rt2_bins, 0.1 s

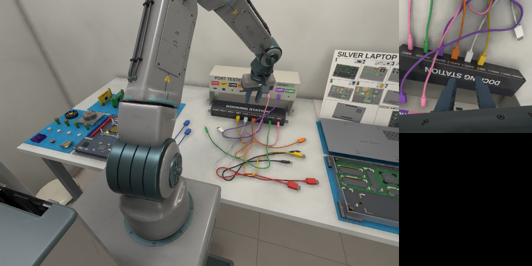R 590 -164 128, 29 10 -95, -35 94 -1, 30. Base. Camera -144 -176 550, 73 24 -64, 29 -96 -3

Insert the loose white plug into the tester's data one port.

0 117 144 119 127 130 141 186 128 128 128
